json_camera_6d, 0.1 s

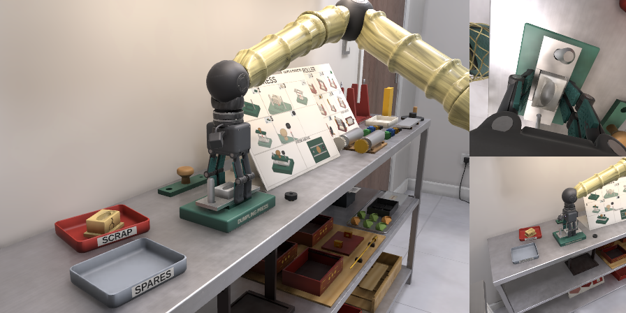R -12 72 950, 1 97 26, -81 -15 57, 57. Camera 373, -1 -97 -26
{"arm": {"position": [-0.012, 0.072, 0.950], "rotation": [-0.593, 0.215, -0.776, -0.805, -0.145, 0.575], "gripper": 0.057}}

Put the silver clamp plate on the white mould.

{"arm": {"position": [-0.012, 0.073, 0.951], "rotation": [-0.592, 0.214, -0.777, -0.806, -0.145, 0.574], "gripper": 0.070}}
